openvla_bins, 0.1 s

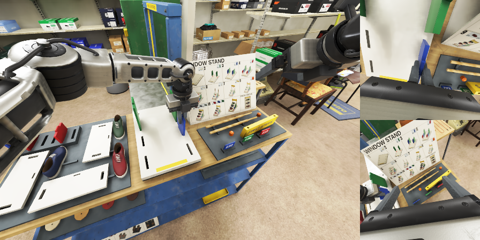R 282 -123 357, 0 5 100, 100 0 0, 110. L 8 0 535, 0 72 69, 94 -23 24, 7. Base. Camera 1340, 0 -72 -69

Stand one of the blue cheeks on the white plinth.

128 128 128 128 128 128 255 128 130 130 128 128 128 1 128 128 128
